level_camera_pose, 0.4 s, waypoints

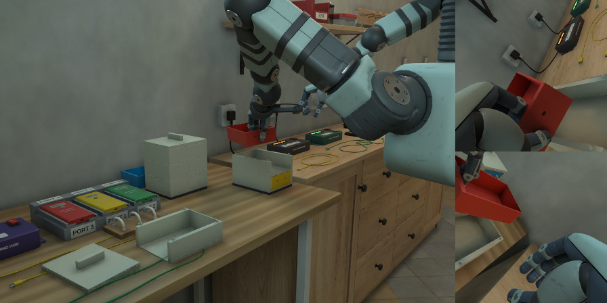R 254 171 1259, -12 99 9, -83 -15 53, 19, tips 13 23 104, 18 55 105, 3 55 105, -10 55 102. L 95 229 1163, 0 96 28, 14 28 -95, 3, tips 13 -31 104, 17 -47 106, 3 -45 105, -11 -41 103. Base. Camera 399, 0 23 97, 100 0 0
R563543565488599509417485553019t500500500i500500500m500500500r500500500 L524557541500596528514528405003t500500500i500500500m500500500r500500500 B500500500

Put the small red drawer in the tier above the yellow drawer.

R564543565488599509417485553020t500499500m500500499 L540564547489595530553531421000t498491497i499507497m500502499r501503498
